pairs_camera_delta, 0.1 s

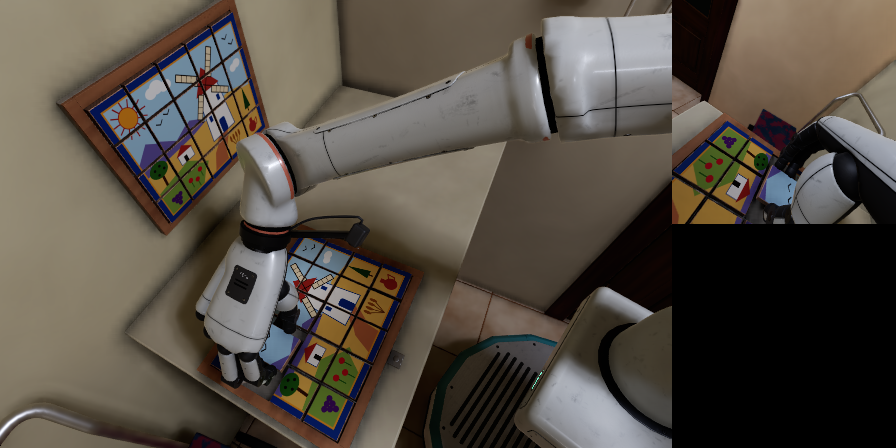R -94 189 551, 8 60 80, -48 72 -50, 49, tips 22 31 177, 33 102 178, 9 102 178, -14 60 79, -31 60 72. Base. Camera 1437, -8 -60 -79

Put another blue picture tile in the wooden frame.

position x=+0 y=+1 z=+2 rotation rx=+0.2 ry=-0.2 rz=-0.1 grip=-15 thumb thumb_x=+1 thumb_y=+18 thumb_z=-4 index index_x=-1 index_y=-8 index_z=-1 middle middle_x=-1 middle_y=-9 middle_z=-3 ring ring_x=+0 ring_y=+0 ring_z=+0 little little_x=+1 little_y=+0 little_z=+0 | base forward=+0 left=+0 turn_left=+0.0
